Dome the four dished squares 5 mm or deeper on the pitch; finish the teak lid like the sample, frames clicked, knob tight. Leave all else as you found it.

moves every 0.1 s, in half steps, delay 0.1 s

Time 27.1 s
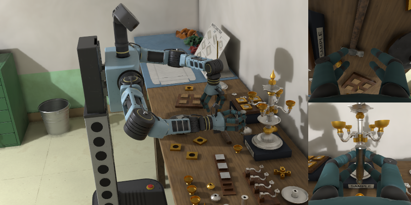C526 R584696595599499514514501401015t518487630i519518630m481516631r481486631e478664540 L563716666498600505408500462050t519533631i519467631m481467631r481533631e522671726

hold
hold
hold
hold
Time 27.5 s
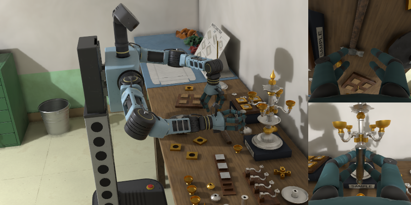C526 R584696596599499514514501401015t518487630i519518630m481516631r481486631e479664540 L563716666498600505408500462050t519533631i519467631m481467631r481533631e522671727

B500497493
B500492478
B500485460
R497498493500500500500 B500479446
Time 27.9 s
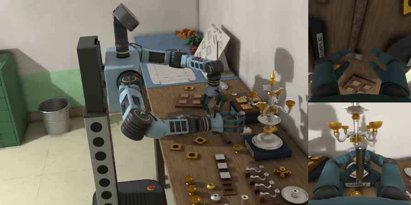C526 R581695589600499510510501400015t518487630i519518630m481516631r481485631e476664538 L563716660498600505406500466050t519533631i519467631m481467631r481533631e523671723

B500476439
B499477440
R497496504 B499480449
Rt500528484i500456468r500542467 B500487465
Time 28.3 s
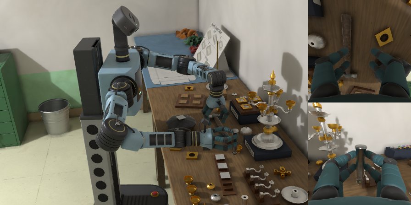C526 R567696555600499493493501400015t518487630i519518630m481516631r481486631e455664526 L561716629499600506402500482050t519533631i519467631m481467631r481533631e533671700

B500494485
hold
hold
hold
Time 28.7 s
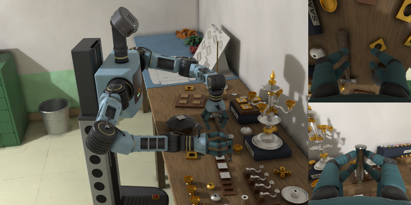C526 R562696549599499488488501401015t518487630i519518630m481516631r481486631e447664521 L560716622499600506401500486050t519533631i519467631m481467631r481533631e535671691

hold
hold
hold
hold
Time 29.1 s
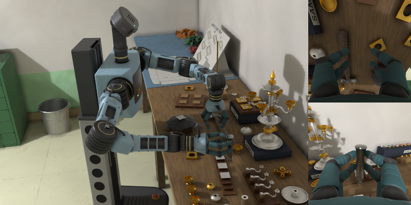C526 R562696548599499488488501401015t518487630i519518630m481516631r481486631e446664522 L560716622499600506401500486050t519533631i519467631m481467631r481533631e535671691

L516498502t500496500i500504500m500504500r500496500
L535498499t500492499i500513498m500513498r500487498
L557498496t500497500i500503500m500503500r500497500
L567500495t500490498i500515497m500515497r500485497
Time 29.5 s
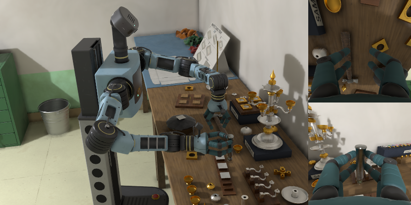C526 R562696548599499488488501401015t518487630i519518630m481516631r481486631e446664522 L563716622499600506401500486038t519528631i519473630m481473630r481527630e535671690

L563498497t500502501i500497501m500497501r500503501
L551498497i500496501m500496501r500504501
L530498500t500505501
hold
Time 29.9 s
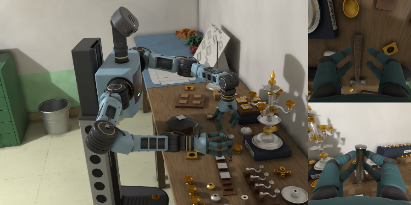C526 R562696548599499488488501401015t518487630i519518630m481516631r481486631e446664522 L574716621498600506401499486038t519528631i519474631m481474631r481526631e533668683

hold
hold
hold
L498514500
L496530499500502498500
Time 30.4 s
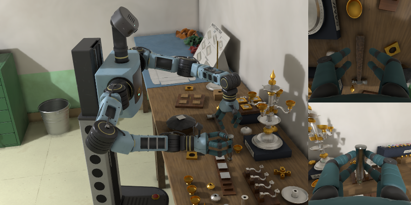C526 R562696548599499488488501401015t518487630i519518630m481516631r481486631e446664522 L575716621499600506401500486041t519529631i519471631m481471631r481529631e533667681

L496550497
L496562499500504500500
L496566499
L497564504
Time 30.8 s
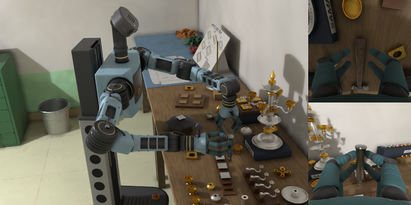C526 R562696548599499488488501401015t518487630i519518630m481516631r481486631e446664522 L575725620499600506401500488041t519529631i519471631m481471631r481529631e532670680

L497554506
L497542506
L497524504498500498500
hold
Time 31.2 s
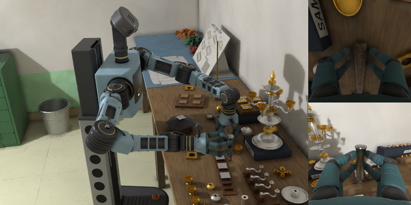C526 R562696548599499488488501401015t518487630i519518630m481516631r481486631e446664522 L575734620499600506401500488041t519529631i519471631m481471631r481529631e530675680

Rt500527485r500542466
hold
hold
Lt500495500i500505500m500505500r500495500
hold
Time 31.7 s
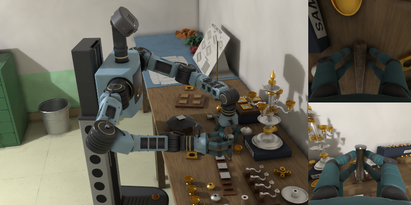C526 R562696548599499488488501401015t518487630i519518630m481516631r481486630e446664522 L575735620500600506401501488041t519529631i519471631m481471631r481529631e530676680

Lt500495500i500505500m500505500r500495500
Lt500495500i500505500m500505500r500495500
Lt500495500i500505500m500505500r500495500
Lt500495500i500505500m500505500r500495500
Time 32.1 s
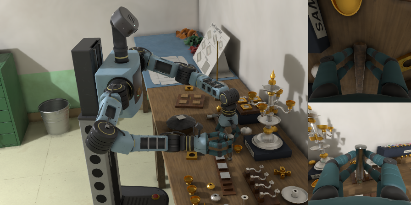C526 R562696548599499488488501401015t518487630i519518630m481516631r481486630e446664522 L575735620500600506401501488029t519523631i519478631m481478631r481522631e530675680

Lt500495500i500505500m500505500r500495500
Lt500495500i500501500m500505500r500495500
L497500504t500493497i500511496m500511496r500489496
Lt500480490i500532484m500531484r500469484
Lt500469482i500546467m500545467r500456468
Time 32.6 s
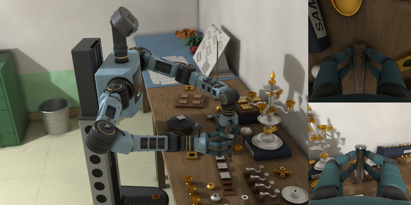C526 R562696548599499488488501401015t518487630i519518630m481516631r481486630e446664522 L575735620500600506401501488022t519518631i519481631m481481631r481518631e530675680

Lt500467480i500548462m500548462r500453463
Lm500547462
hold
hold
L498476502
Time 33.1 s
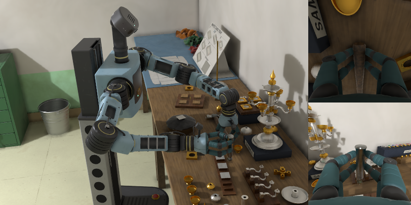C526 R562696548599499488488501401015t518487630i519518630m481516631r481486630e446664522 L575735620500600506401501488019t519517630i519482631m481483631r481517631e530676680

L497450504
L498416512e516460512
L500398526
L503394553
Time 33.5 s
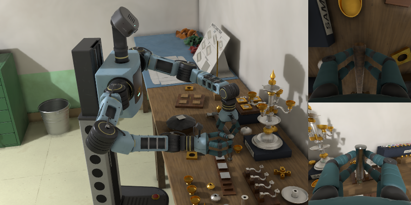C526 R562696548599499488488501401015t518487630i519518630m481516631r481486630e446664522 L575726621500600504401501488019t519517630i519482630m481482631r481517631e532673682

L506410574
L505436577
L505458567
L502478543
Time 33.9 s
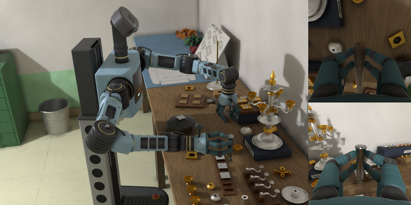C526 R562696549599499488488501401015t518487630i519518630m481516631r481486630e446664522 L576713631501600503401501488019t519517630i519482630m481482631r481517631e536668694

hold
hold
L497496504
hold
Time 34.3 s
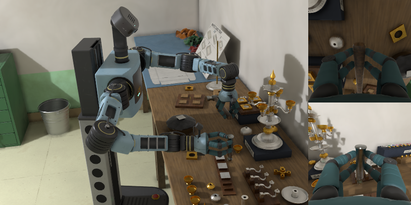C526 R562696548599499488488501401015t518487630i519518630m481516631r481486630e446664522 L577711635500600504401501488019t519517630i519482630m481482631r481517631e537668698

hold
B497501500
Rt500527486i500456467m500456466 B490504500
B479509500
Lt500469482r500454463 B468514499
